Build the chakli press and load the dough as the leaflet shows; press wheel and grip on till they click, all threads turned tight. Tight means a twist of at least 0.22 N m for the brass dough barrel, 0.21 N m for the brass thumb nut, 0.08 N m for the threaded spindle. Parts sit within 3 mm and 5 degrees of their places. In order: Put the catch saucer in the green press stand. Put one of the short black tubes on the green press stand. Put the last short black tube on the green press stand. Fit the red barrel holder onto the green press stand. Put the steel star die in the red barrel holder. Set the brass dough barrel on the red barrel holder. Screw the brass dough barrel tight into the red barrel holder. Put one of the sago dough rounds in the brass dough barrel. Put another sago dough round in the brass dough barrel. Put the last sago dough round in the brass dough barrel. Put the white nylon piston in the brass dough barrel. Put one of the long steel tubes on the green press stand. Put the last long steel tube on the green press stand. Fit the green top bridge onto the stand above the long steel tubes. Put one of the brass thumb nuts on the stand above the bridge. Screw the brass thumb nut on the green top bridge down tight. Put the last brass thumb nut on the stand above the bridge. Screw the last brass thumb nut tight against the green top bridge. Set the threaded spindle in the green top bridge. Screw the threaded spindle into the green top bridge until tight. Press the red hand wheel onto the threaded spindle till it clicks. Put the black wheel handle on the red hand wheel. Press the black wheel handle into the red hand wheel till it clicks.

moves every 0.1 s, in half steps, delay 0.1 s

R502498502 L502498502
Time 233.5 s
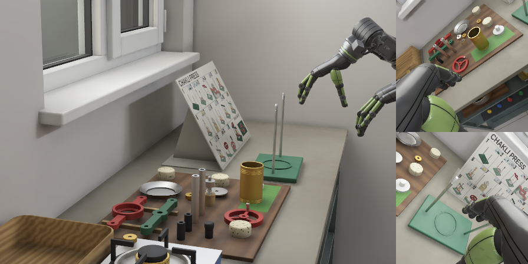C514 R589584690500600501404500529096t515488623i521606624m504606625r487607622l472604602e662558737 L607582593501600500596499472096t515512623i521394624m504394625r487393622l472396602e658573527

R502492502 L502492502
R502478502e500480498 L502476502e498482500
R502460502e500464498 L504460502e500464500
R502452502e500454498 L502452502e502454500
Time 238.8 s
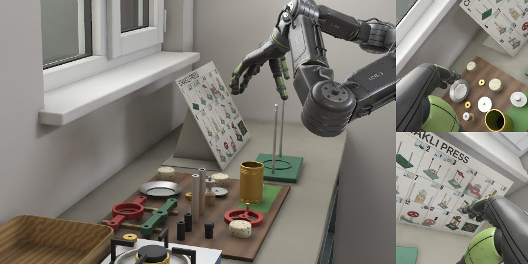C514 R556573734501600501420500560096t515488623i521606624m504606625r487607622l472604602e641546754 L540570637501600500580499440096t514525616i521382618m504385620r487388618l472392600e565561558

Lt500508492m500490492l498486486
Lt500504496i500497496m500494495r500493494
Lt497501498r500497497
Lt500500499l499497496
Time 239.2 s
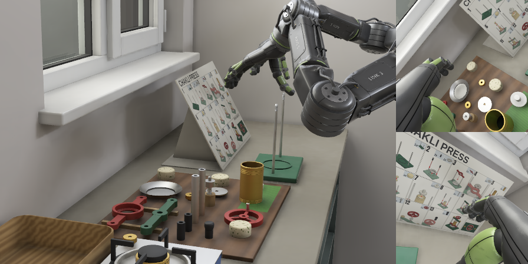C514 R556573734501600501420500560096t515488623i521606624m504606625r487607622l472604602e641546754 L540570637501600500580499440096t515536607i521371607m504371609r487371606l470378587e565561558

R502498500
R503502495496500501500 Lt501500500
R502504491492498500500
R501506485488496500500e502502502
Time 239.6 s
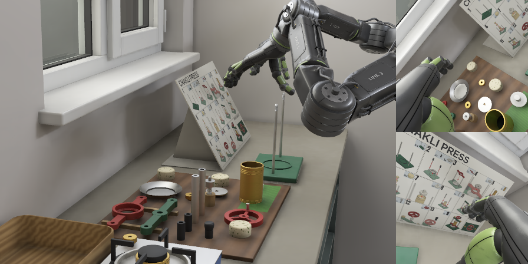C514 R556573734500600500420501560096t515488623i521606624m504606625r487607622l472604602e641547754 L540570637501600500580499440096t515536606i521370607m504370608r487369604l470377586e565561558

R500510480484496501500e502502502
R501512475478496500500e502506502
R500512469474496501500e502508502
R499510464470496502500e507512503
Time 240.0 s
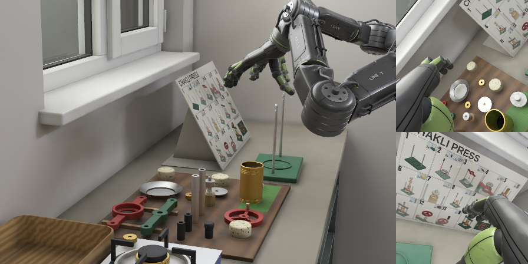C514 R556575729501599488418508557096t515488623i521606624m504606625r487607622l472604602e642547754 L540570637501600500580499440096t515536606i521370607m504370608r487369604l470377586e566561558

R500508459464496501500e507512503
R501506455457498500500e507508505
R500502451453500501500e507510505
R500494447449500502500e509514504
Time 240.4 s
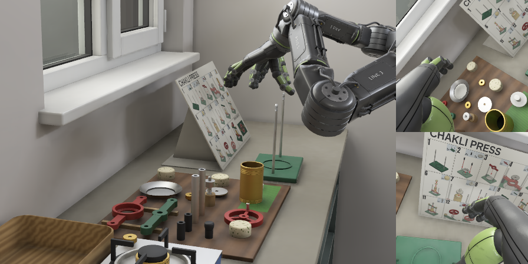C514 R555578719501592462417522551096t515488623i521606624m504606625r487607622l472604602e643549755 L540570637501600500580499440096t515536606i521370607m504370608r487369604l470377586e566561558

R500484447445502503500e509516504
R498476449442504504500e509516504
R495466454437508502500e511518504
R492456463433512501500e511518504
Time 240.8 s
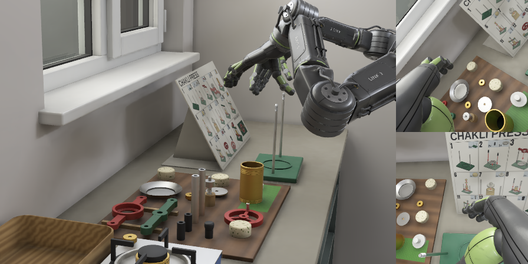C514 R554575706498570429417538540096t515488623i521606624m504606625r487607622l472604602e645553756 L540570637501600500580499440096t515536606i521370607m504370608r487369604l470377586e565561558

R490446471429514500500e513518505
R487438484424518499500e513518505
R483430497422520497500e513520504
R480424514420524496500e513520504
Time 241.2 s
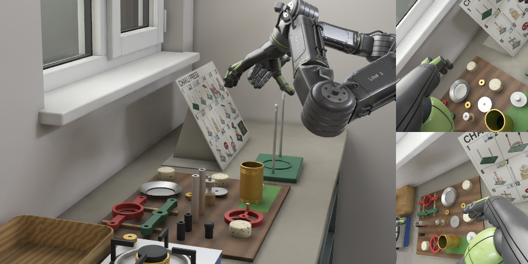C514 R550560698487517402421557521096t515488623i521606624m504606625r487607622l472604602e649557758 L540570637501600500580499440096t515536606i521370607m504370608r487369604l470377586e565561558

R478424531417526494500e515522503
R477426546417526492500e513522502
R475432558416526488500e510522500
R475440568413526485500e512522500
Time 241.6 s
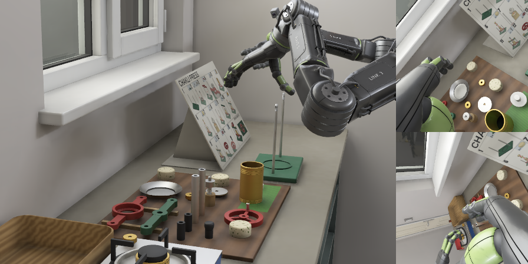C514 R543542706468460414426567497096t515488623i521606624m504606625r487607622l472604602e652562758 L540570637501600500580499440096t515536606i521370607m504370608r487369604l470377586e565561558

R476452574413526483500e510520498
R479466576414522481500e507520496
R480482573414520477500e505522495
R480500571413516473500e503522493
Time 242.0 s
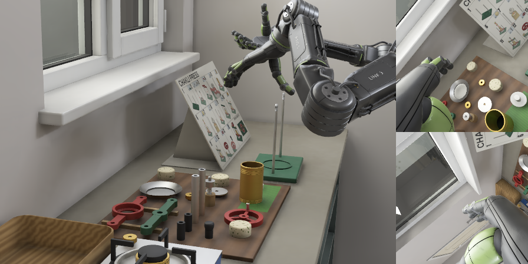C514 R537532722450427454431566470096t515488623i521606624m504606625r487607622l472604602e654565758 L540570637501600500580499440096t515536606i521370607m504370608r487369604l470377586e566561558

R482518563414514470500e503520493
R484534552416510466500
R486550542417508464500
R488562533421506461500
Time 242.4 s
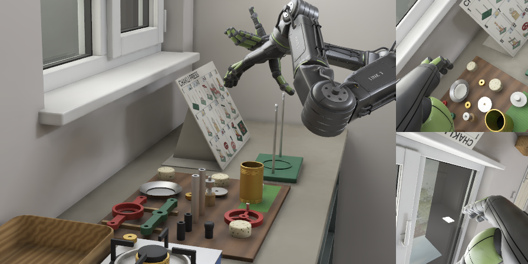C514 R532536738430429510440551439096t515488623i521606624m504606625r487607622l472604602e655569757 L540570637501600500580499440096t515536606i521370607m504370608r487369604l470377586e566561558

R492576522422504459500e500518492
R498580519426504458500e502520491
R504586511430504455500e503516493
R512582510431504453500e503510495
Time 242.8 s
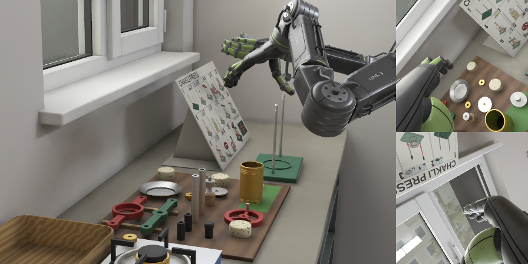C514 R529553745415470544448526418096t515488623i521606624m504606625r487607622l472604602e655573755 L540570637501600500580499440096t515536606i521370607m504370608r487369604l470377586e565561558

R520580508433502452500e504508497
R526574507438502453500e504506499
R534564505441500453500e504504501
R542552504444498454500e504502501
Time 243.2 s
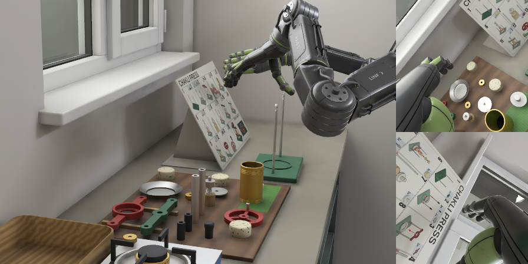C514 R532573747416524548451501413096t515488623i521606624m504606625r487607622l472604602e657575755 L540570637501600500580499440096t515536606i521370607m504370608r487369604l470377586e566561558

R547540501447496458500e507500503
R549526498449494461500e505500503
R552514496452490465500e505500503
R552502494455488470500
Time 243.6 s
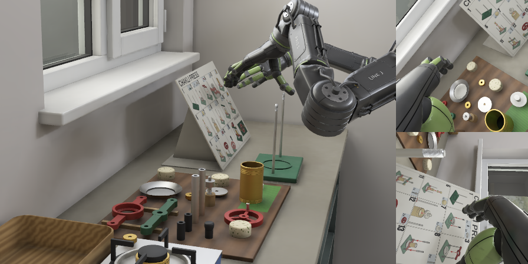C514 R542585747429565527450481415096t515488623i521606624m504606625r487607622l472604602e658575756 L540570637501600500580499440096t515536606i521370607m504370608r487369604l470377586e566561558

R552492494458486474500
R552484494461486479500
R549478492466486482500
R547476492469484486500
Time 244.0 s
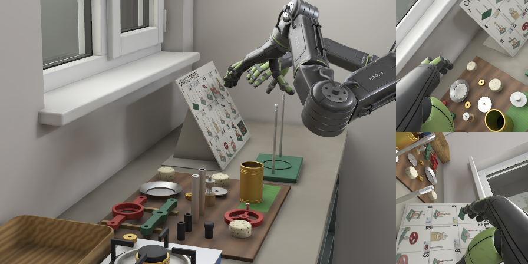C514 R553584744443582497453464419096t515488623i521606624m504606625r487607622l472604602e660575757 L540570637501600500580499440096t515536606i521370607m504370608r487369604l470377586e566561558

R544472495471484489500
R538474498476486493500
R534476497481488496500
R530478498485488497500
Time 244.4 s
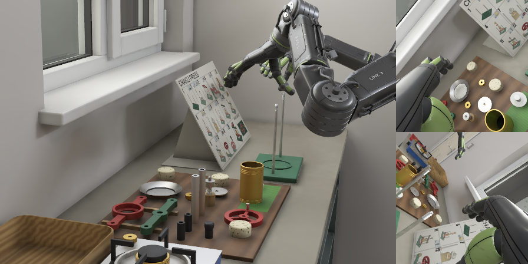C514 R563579741451583473459451423096t515488623i521606624m504606625r487607622l472604602e662574758 L540570637501600500580499440096t515536606i521370607m504370608r487369604l470377586e566561558

R524482499487490496500
R518486500491494498500
R512492500496496499500
R506494499
